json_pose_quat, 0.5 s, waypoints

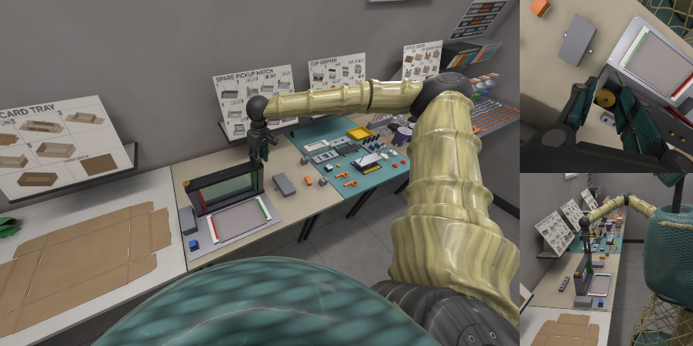R 673 -117 238, 0 0 -100, -49 87 0, 39. Base. Head -11 48. Camera 127 -16 763, 65 -13 -75, -19 -98 0
{"arm": {"position": [0.673, -0.117, 0.238], "rotation": [0.002, 0.252, -0.968, 0.000], "gripper": 0.039}, "base": [0.000, 0.000, 0.000], "head": [-0.191, 0.841]}

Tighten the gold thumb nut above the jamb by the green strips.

{"arm": {"position": [0.673, -0.118, 0.238], "rotation": [0.003, -0.172, -0.985, -0.002], "gripper": 0.015}}
